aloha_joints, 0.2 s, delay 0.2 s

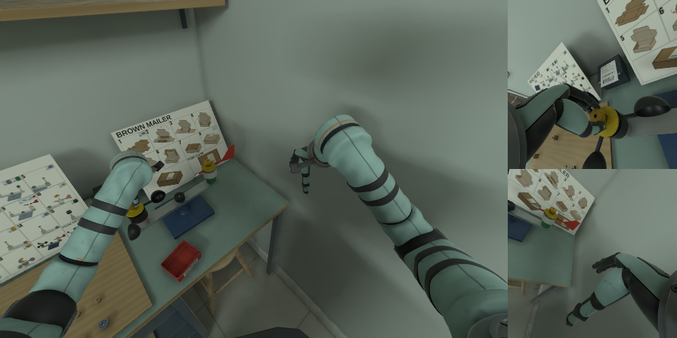R joints 37 37 -13 126 89 -143 97, 453 -216 302, -1 0 -100, 100 -2 -1, 81, tips 13 -10 103, 18 89 104, 3 90 105. L joints 41 21 -19 88 53 -146 135, 544 264 187, 0 0 -100, -47 -88 0, 19, tips 13 -24 105, 20 -55 105, 5 -55 105. Torso joints 329. Base. Camera 101 -18 685, 71 -15 -68, -20 -98 1
[0.716, 0.372, -0.335, 1.538, 0.922, -2.540, 2.364, 0.24, 0.013, -0.024, 0.105, 0.020, -0.055, 0.105, 0.005, -0.055, 0.105, 0.639, 0.649, -0.226, 2.203, 1.546, -2.487, 1.700, 1.00, 0.013, -0.010, 0.103, 0.018, 0.089, 0.104, 0.003, 0.090, 0.105, 0.329, 0.000, 0.000, 0.000]

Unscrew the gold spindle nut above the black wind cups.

[0.687, 0.566, -0.455, 1.665, 0.952, -2.207, 2.006, 0.31, 0.013, -0.021, 0.105, 0.020, -0.058, 0.105, 0.006, -0.058, 0.105, 0.640, 0.649, -0.227, 2.203, 1.547, -2.488, 1.702, 1.00, 0.013, -0.010, 0.103, 0.018, 0.089, 0.104, 0.003, 0.090, 0.105, 0.329, 0.000, 0.000, 0.000]
